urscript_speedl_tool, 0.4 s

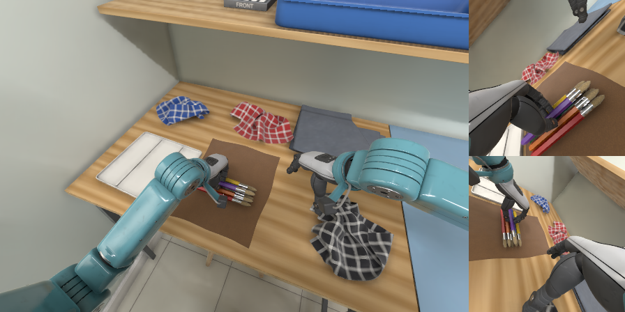R 164 421 268, 0 100 0, -33 0 94, 96, tips 15 -12 123, 21 106 124, 4 106 125. L -43 504 342, 3 99 10, -37 10 -92, 12, tips 15 -33 124, 20 -60 126, 4 -60 125. Base. Head 9 49. Camera 1323, 0 75 66, 100 0 0

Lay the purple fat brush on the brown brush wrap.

speedl(in_tool([0.000, 0.000, 0.000, 0.00, 0.00, 0.00]), a=5) # right
rq_move(0) # right
set_thumb([0.000, 0.000, 0.000]) # right
set_index([0.000, 0.000, 0.000]) # right
set_middle([0.000, 0.000, 0.000]) # right
speedl(in_tool([0.000, 0.000, 0.000, 0.00, 0.00, 0.00]), a=5) # left
rq_move(205) # left
set_thumb([-0.001, 0.011, 0.001]) # left
set_index([0.002, -0.013, 0.002]) # left
set_middle([0.000, -0.009, 0.000]) # left
set_base([0.000, 0.000, 0.000])
set_head([0.00, 0.00])
